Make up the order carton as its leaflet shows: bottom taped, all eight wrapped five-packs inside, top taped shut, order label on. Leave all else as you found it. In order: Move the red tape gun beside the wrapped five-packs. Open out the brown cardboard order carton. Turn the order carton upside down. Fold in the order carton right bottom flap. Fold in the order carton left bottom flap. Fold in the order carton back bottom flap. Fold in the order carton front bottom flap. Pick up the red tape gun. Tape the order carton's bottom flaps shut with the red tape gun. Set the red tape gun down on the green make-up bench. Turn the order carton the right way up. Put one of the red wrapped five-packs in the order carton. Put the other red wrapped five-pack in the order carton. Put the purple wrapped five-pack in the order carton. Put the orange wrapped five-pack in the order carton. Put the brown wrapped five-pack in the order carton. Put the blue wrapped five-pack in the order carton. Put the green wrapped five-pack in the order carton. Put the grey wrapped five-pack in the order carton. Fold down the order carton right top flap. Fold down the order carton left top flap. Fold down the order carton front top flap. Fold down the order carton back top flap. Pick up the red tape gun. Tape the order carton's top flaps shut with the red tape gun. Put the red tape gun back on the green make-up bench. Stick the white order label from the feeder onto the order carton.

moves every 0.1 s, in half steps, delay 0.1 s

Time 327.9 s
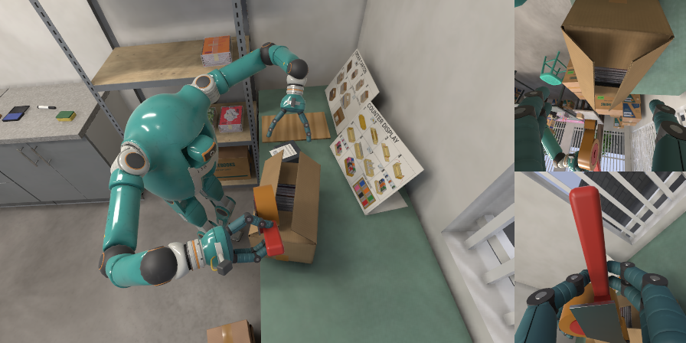C551 R491636312592516535508581442016t500482644i512514646m488516646e384674311 L512671425483574435598508483126t500575645i512426647m488426647e497645531

R498498501503500501500
hold
R498504497504502500500 L499502498t500491500i500508500m500508500
R499514487509504499500 L500506496t500488500i500512500m500512500
R495532470517508501500 L499510491t500488500
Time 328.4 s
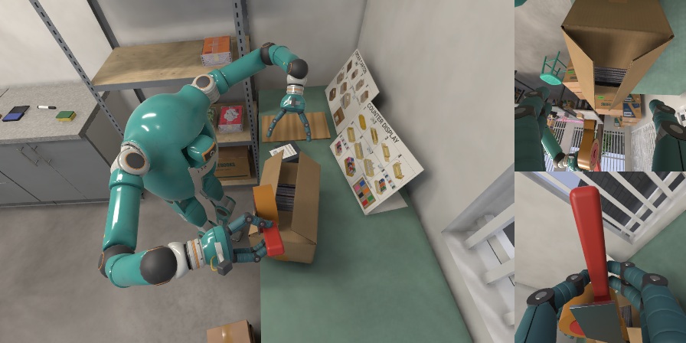C551 R491637312592516535507582443016t500482644i512514646m488516646e383675311 L512671425483574435598508482126t500573646i512428647m488428647e497645530

R492550453524512501500 L499514487t500491499i500510499m500510499
R490562442529514501500 L498518485t500493500i500511500m500510500
R488566439531514500500 L498520485t500494500i500504500m500504500
R490568438531514500500 L498520485t500494500i500505500m500504500
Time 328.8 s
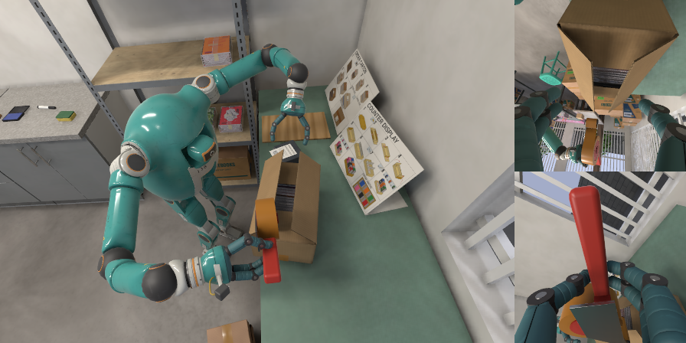C551 R490647302595512529502589455016t500482644i512514646m488516646e379681312 L512674422482574435598508482100t500560645i512442647m488442647e498646529

R490568438533516501500e488546512 L499520484t500503500i500502500
R490566438532516502500 L499520484t500494501i500510500m500510500
R490566438532516502500 L498520482t500498500i500502500m500502500
R489568441531516500500 L499520484t500496500i500503500m500502500
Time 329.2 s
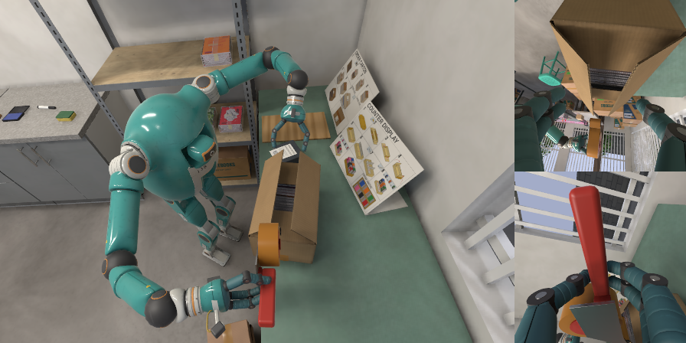C551 R488662288598507520498597476016t500482644i512514646m488516646e376691314 L512679419482574435598508482093t500557646i512448647m488447647e500648526

R490570442531516500500 L500522486t500486499i500509500m500509500
R493574455531512500500 L502524487t500500499i500498500m500498500
R497582476528506499500 L504524488m500497500
R501590494524500497500 L506524491t500507500
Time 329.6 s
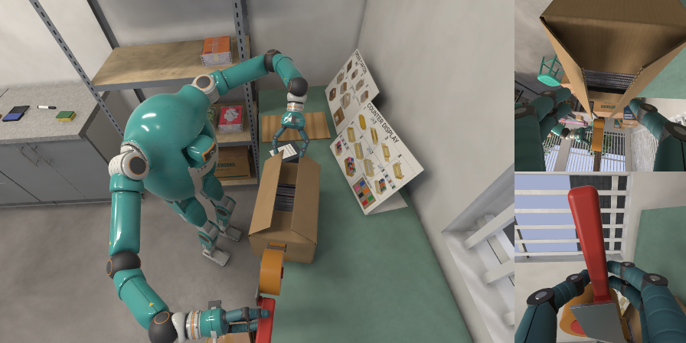C551 R486677276599504511496600498016t500482644i512514646m488516646e375698317 L512684415482574435598508482076t500546646i512454647m488454647e501650523

R503592505521498496500 L506526491
R504592510521498496500 L509526492
R502592511523498495500 L507528493
R504590514518498496500t500522490i500483493m500476488 L507542496e502512496
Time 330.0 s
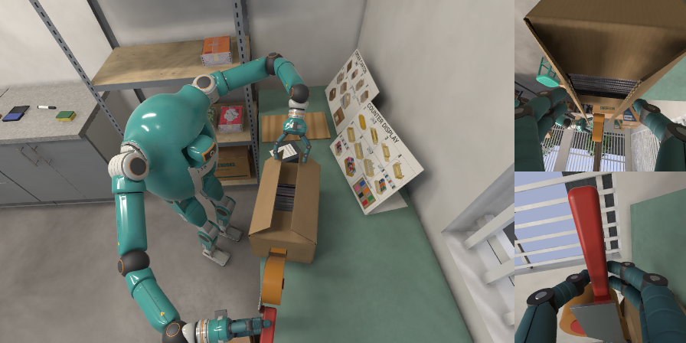C551 R486697276599500512498599514016t500482644i512514646m488516646e377708322 L513689413482574435598508482088t500553646i512448647m488448647e502653522

R506590522 L505568497
R506574525 L503574498
R504546521503500501500 L500564500
R502520515 L498546501
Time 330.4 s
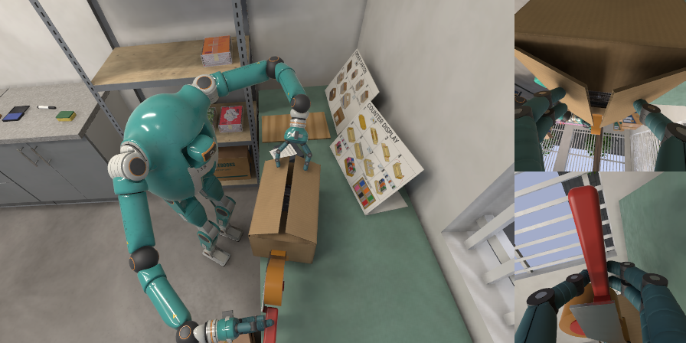C551 R487716280599498513500598521016t500482645i512514646m488516646e380717329 L514700412482574435598508482089t500553646i512447647m488448647e503658521

R502508511 L498534501i500501500
L498524501
L498518501i500499500
R503496501 Lt500502500
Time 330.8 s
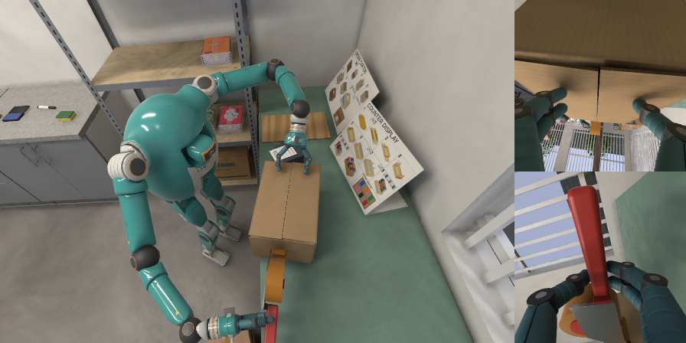C551 R487720282599498512499598521016t500482645i512514646m488516646e379718330 L514705412483574434598507482087t500552646i512449646m488448647e503660521

hold
hold
Lt500503500i500498501
hold
R502496499
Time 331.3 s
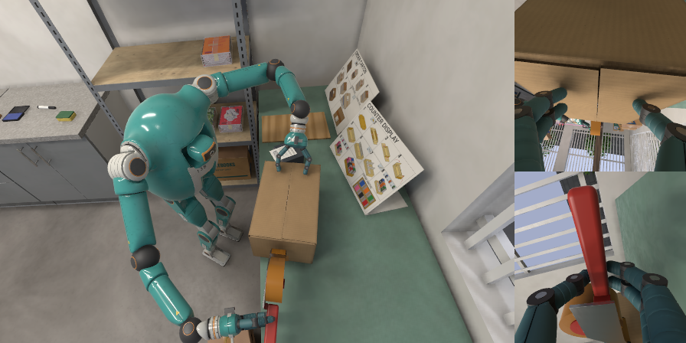C551 R487720283599498513499598521016t500482645i512514646m488516646e379718330 L514705412483574435598507482087t500552646i512449646m488448647e503660521

hold
R502496499 Li500497500
Lt500504499
hold
R501498502
R500498507 Lt500504500i500496500
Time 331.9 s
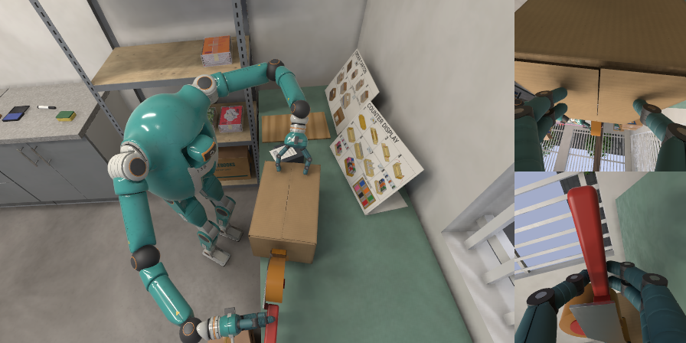C551 R488719283599498513499598521016t500482645i512514646m488516646e379718330 L514705412483574435598507482088t500553645i512449647m488448647e503660521

R497498514
R497500518
R501500521 Li500495500
R503498517
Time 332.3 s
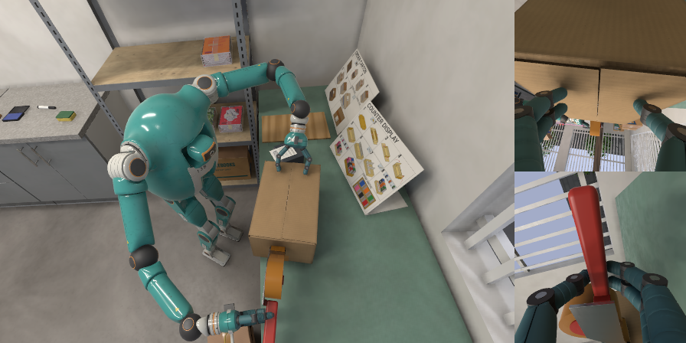C551 R487719286599498512499598521016t500482645i512514646m488516646e377720331 L514705412483574435598507482088t500553645i512449647m488448647e503660521

R506498513 Lt500504500
hold
R506500510
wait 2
Lt500504501
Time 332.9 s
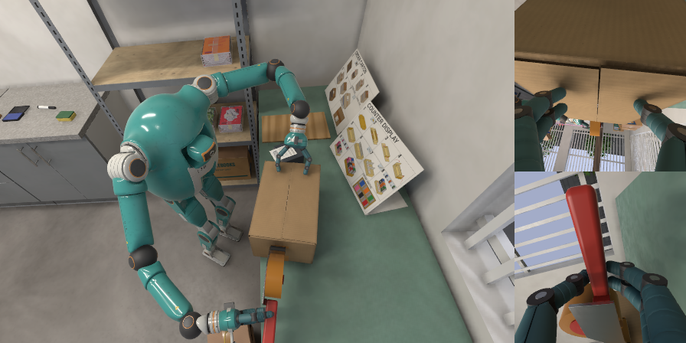C551 R487719286599498511500598521016t500481645i512514646m488515646e376721332 L514705412483574435598507482089t500553645i512448647m488448647e503660521

hold
R506496510
R505484509 Lt500503500
R505470509
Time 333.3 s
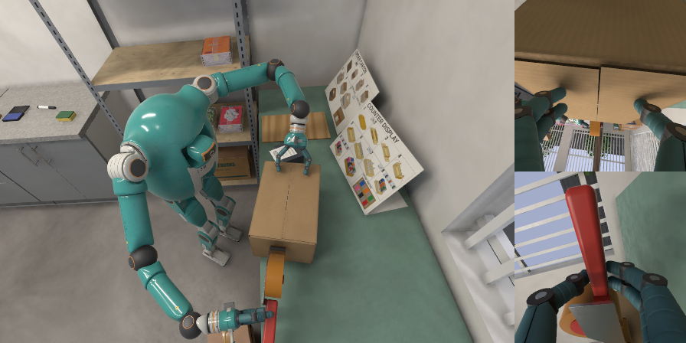C551 R487718286599498512500598521016t500481645i512513646m488515646e376720331 L514705412483574435598507482090t500554646i512447647m488448647e503660521

R505462509
R504460507t500524489i500486494
R503460505 Lt500503499
R501462506
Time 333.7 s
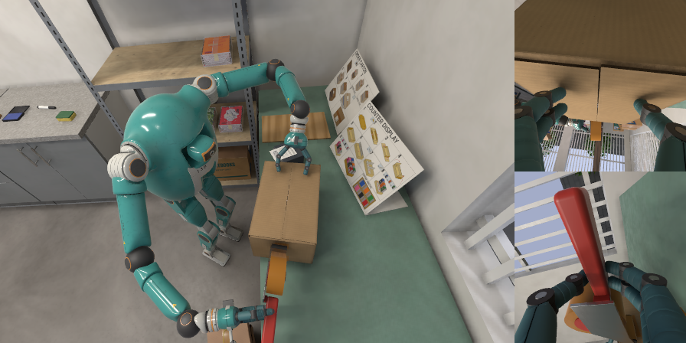C551 R487711286599498512499598521016t500481645i512512645m488515645e374718329 L514705412483574435598507482089t500554646i512447647m488448647e503660521

R501460506 Lt500502499i500497500
R504464507
R504474507
hold
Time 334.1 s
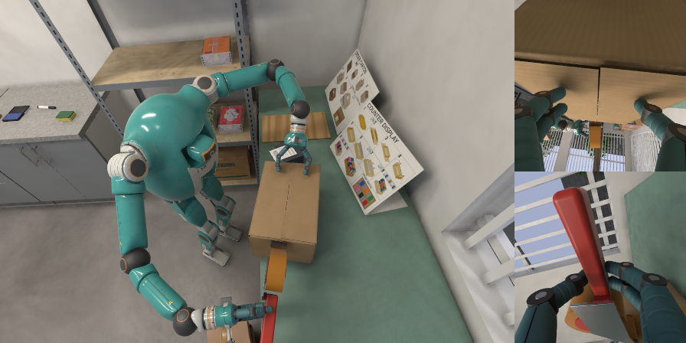C551 R487704286599498512499598520016t500481645i512512645m488516645e373715327 L514705412483574435598507482090t500554645i512447647m488448647e503660521

hold
Ri500488495
R502496503 Li500498500
R493490497501502497500
R488478491498504497500
R491452496486504499500
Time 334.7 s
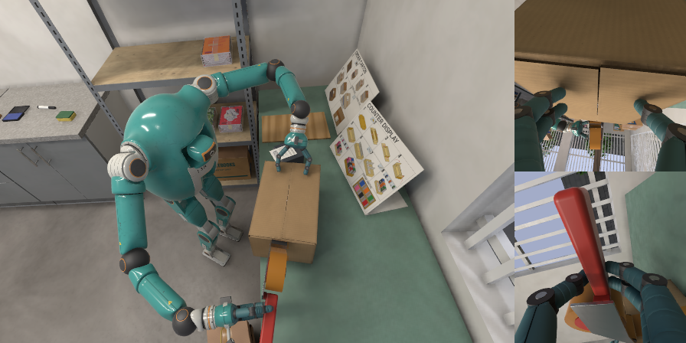C551 R487703286599498512500598520016t500481645i512513645m488515645e372715327 L514705412483574435598507482090t500554645i512447647m488448647e503660521

R500424507474502504500 Lt500501500
R505412516470500505500
R507412519468500506500
R509416530466500507500 Lt500501501
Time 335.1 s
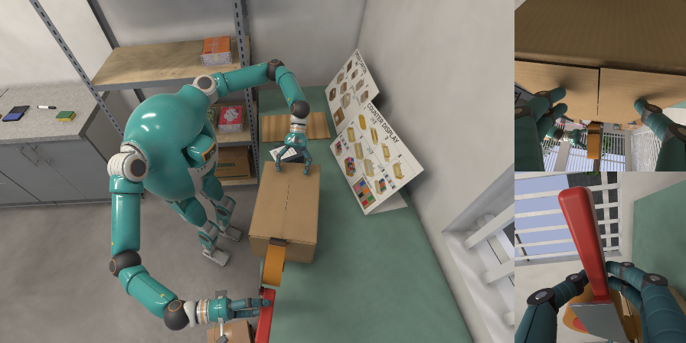C551 R486689287599502510498600502016t500481645i512513645m488515645e368707322 L514705412483574435598507482090t500554645i512447647m488448647e503660521

R509420541464500506500
R512430554464500506500 Li500499500
R514440564464498506500e489438479 Lt500501500
R514444569462498507500e493436481
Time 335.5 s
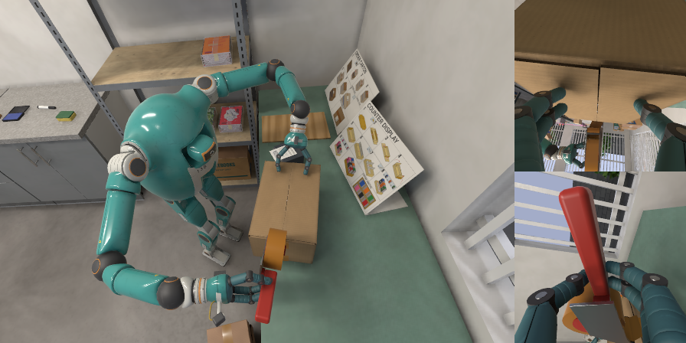C551 R488672296599509508493596474016t500481645i512513645m488515645e364693315 L514705412483574434598507482089t500554646i512447646m488448647e503660521

R516448568464500506500e499436484
R515478559470500505500e502458492
R515508547476500503500e505486497
R512516530471500506500 Lt500501500
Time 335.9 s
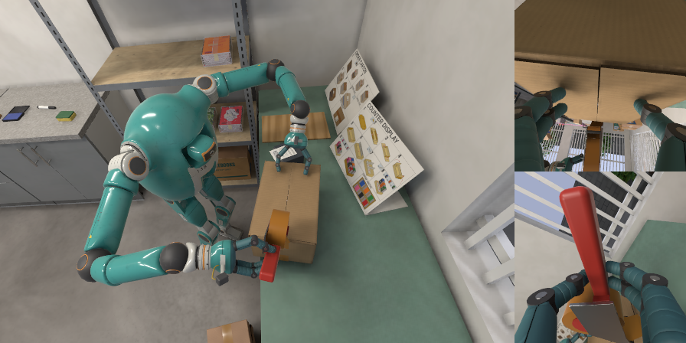C551 R491663310599516505489585448016t500481645i512513645m488515645e364680312 L514705412483574434598507482090t500554646i512447646m488448647e503660521

R510504520464500506500 Lt500501500
R506496510468500506500 Lt500500499
R504502507478500506500i500484494 Lt500499500
R504504502489500505500 Li500500501
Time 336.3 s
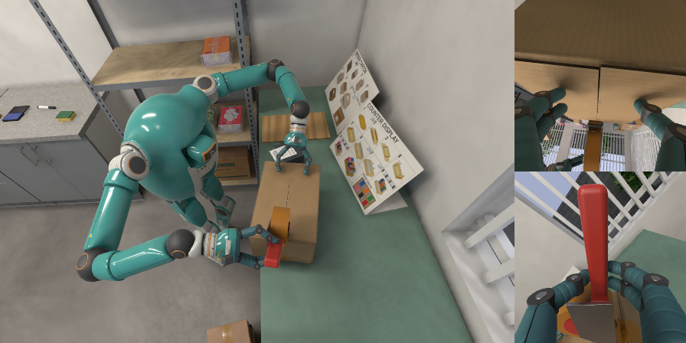C551 R493665315598521500486570430016t500482645i512515646m488514645e365678311 L514705412483574434598507482090t500554645i512447646m488448647e503660521

hold
hold
hold
Ri500482493m500478490 L500500500500500500500
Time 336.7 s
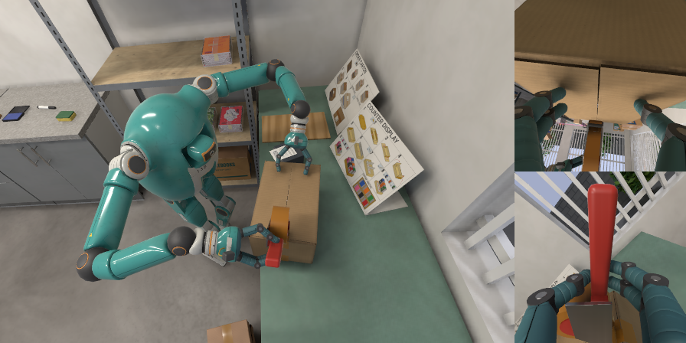C551 R493665315598522499485567427016t500482645i512516646m488514645e366677311 L514705412483574435598507482089t500554645i512447647m488448647e503660521

hold
hold
hold
L500500500
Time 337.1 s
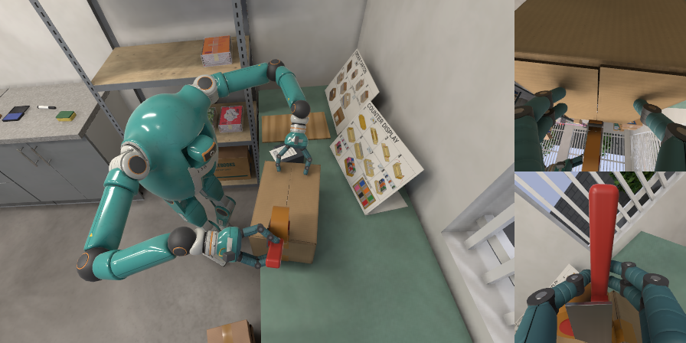C551 R493665315598522500485567427016t500482645i512516647m488514646e366677311 L514705412483574435598507482089t500553646i512447647m488448647e503660521

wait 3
R501498513493500500500i500481492 Lt500506500i500495500m500494500
R503496531488502500500 Lt500511500i500486499m500486499
R509498556488502503500 Lt500520500i500481500m500480500
R513498574488500503500
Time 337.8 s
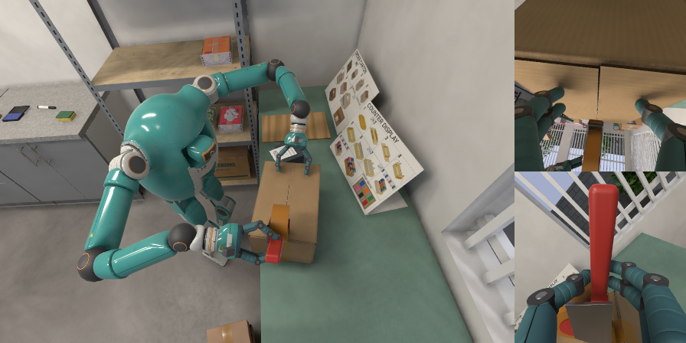C551 R493664318598522498484564425016t500482645i512516647m488514646e367678311 L514705412483574435598507482098t500558646i512443647m488443647e503660521

R517498584489500502500 Lt500511500i500491500m500491500
R516500587492500503500 Lt500505500m500497500
R516500587492500503500 Lt500502500
R516500587492500503500
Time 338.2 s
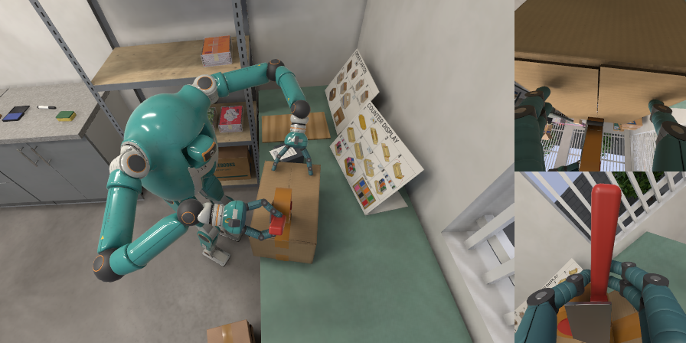C551 R496663335597522496483559421016t500482645i512516647m488514646e377682312 L514705412483574435598507482126t500575646i512426647m488426647e503660521

R517500588492498503500
R517502588490498504500
R517502588490500504500 L501504502
R517500588490500504500 L501504506501500502500
